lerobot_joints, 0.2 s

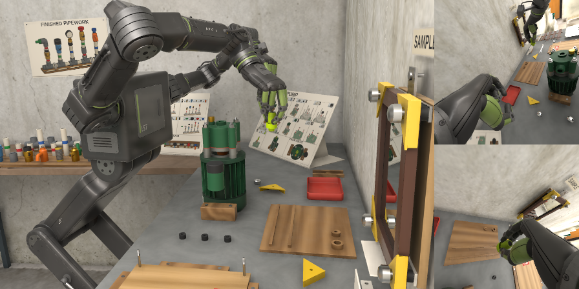R joints 128 23 -107 100 87 -87 96, 498 -79 299, 0 1 -100, 92 -39 0, 11, tips 15 35 124, 24 59 125, 3 62 126, -10 42 56, -22 42 51. L joints 117 86 -82 114 119 -75 4, 371 297 338, 0 -26 -97, -82 55 -15, 8, tips 18 -30 106, 18 -64 108, 6 -44 74, -10 -40 66, -22 -39 60. Torso joints 325. Base. Camera 724 -1033 487, -36 90 -25, 93 36 -5
{"right_j1.pos": 128.2, "right_j2.pos": 22.9, "right_j3.pos": -107.1, "right_j4.pos": 100.3, "right_j5.pos": 87.1, "right_j6.pos": -86.6, "right_j7.pos": 96.1, "right_grip.pos": 11, "right_thumb_x.pos": 15.4, "right_thumb_y.pos": 34.8, "right_thumb_z.pos": 123.7, "right_index_x.pos": 23.8, "right_index_y.pos": 59.1, "right_index_z.pos": 124.6, "right_middle_x.pos": 3.3, "right_middle_y.pos": 62.2, "right_middle_z.pos": 126.3, "right_ring_x.pos": -10.5, "right_ring_y.pos": 42.4, "right_ring_z.pos": 55.9, "right_little_x.pos": -21.9, "right_little_y.pos": 41.6, "right_little_z.pos": 51.0, "left_j1.pos": 117.2, "left_j2.pos": 86.4, "left_j3.pos": -82.0, "left_j4.pos": 114.3, "left_j5.pos": 118.6, "left_j6.pos": -75.1, "left_j7.pos": 3.9, "left_grip.pos": 9, "left_thumb_x.pos": 17.8, "left_thumb_y.pos": -30.3, "left_thumb_z.pos": 106.3, "left_index_x.pos": 17.9, "left_index_y.pos": -63.9, "left_index_z.pos": 107.9, "left_middle_x.pos": 6.0, "left_middle_y.pos": -43.6, "left_middle_z.pos": 74.0, "left_ring_x.pos": -9.7, "left_ring_y.pos": -40.1, "left_ring_z.pos": 66.1, "left_little_x.pos": -21.6, "left_little_y.pos": -39.4, "left_little_z.pos": 60.0, "t1.pos": 324.8, "forward.pos": 0.0, "left.pos": 0.0, "turn_left.pos": 0.0}

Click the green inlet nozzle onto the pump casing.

{"right_j1.pos": 133.4, "right_j2.pos": 16.6, "right_j3.pos": -104.3, "right_j4.pos": 101.8, "right_j5.pos": 96.3, "right_j6.pos": -95.7, "right_j7.pos": 110.3, "right_grip.pos": 0, "right_thumb_x.pos": 16.4, "right_thumb_y.pos": 58.8, "right_thumb_z.pos": 114.7, "right_index_x.pos": 21.4, "right_index_y.pos": 46.9, "right_index_z.pos": 119.9, "right_middle_x.pos": 4.8, "right_middle_y.pos": 43.5, "right_middle_z.pos": 116.4, "right_ring_x.pos": -10.7, "right_ring_y.pos": 42.7, "right_ring_z.pos": 55.5, "right_little_x.pos": -21.2, "right_little_y.pos": 40.7, "right_little_z.pos": 51.9, "left_j1.pos": 117.1, "left_j2.pos": 86.4, "left_j3.pos": -82.1, "left_j4.pos": 114.4, "left_j5.pos": 118.5, "left_j6.pos": -74.9, "left_j7.pos": 3.8, "left_grip.pos": 9, "left_thumb_x.pos": 17.7, "left_thumb_y.pos": -30.3, "left_thumb_z.pos": 106.6, "left_index_x.pos": 17.9, "left_index_y.pos": -63.7, "left_index_z.pos": 107.8, "left_middle_x.pos": 5.9, "left_middle_y.pos": -43.7, "left_middle_z.pos": 73.5, "left_ring_x.pos": -9.8, "left_ring_y.pos": -40.2, "left_ring_z.pos": 65.8, "left_little_x.pos": -21.3, "left_little_y.pos": -39.4, "left_little_z.pos": 59.5, "t1.pos": 325.6, "forward.pos": -0.1, "left.pos": 0.0, "turn_left.pos": 0.0}
